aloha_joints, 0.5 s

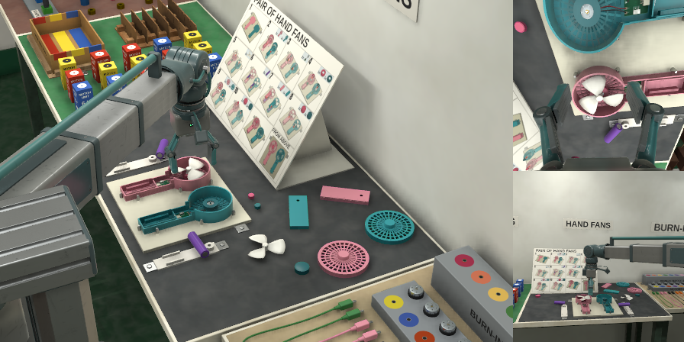R joints 46 85 133 128 0 -84 139, 551 -516 73, 1 0 -100, 8 100 0, 70. Torso joints 659. Camera -844 -40 1084, 75 -33 -58, -41 -91 -1
[0.802, 1.476, 0.133, 0.128, 0.004, -1.470, 2.418, 0.73, 0.659]

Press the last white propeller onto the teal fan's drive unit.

[1.012, 1.472, 0.098, 0.093, 0.003, -1.467, 1.672, 0.76, 0.659]
